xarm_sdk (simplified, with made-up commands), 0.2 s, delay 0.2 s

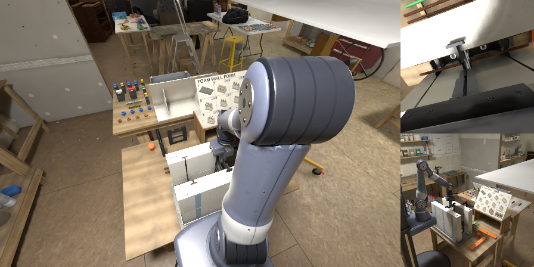R 347 -100 343, 0 0 -100, 0 -100 0, 4. Base. Head -20 47. Camera 15 125 920, 64 -24 -73, -35 -94 0
arm.set_servo_cartesian([347.3, -100.1, 343.2, -179.8, 0.0, 0.1])
arm.set_gripper_position(27)
base.move(0.0, 0.0, 0.0)
head.move(-20.4, 46.9)

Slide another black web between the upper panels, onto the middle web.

arm.set_servo_cartesian([347.0, -100.3, 323.8, -180.0, 0.6, 0.1])
arm.set_gripper_position(0)
base.move(-0.2, 0.0, 0.0)
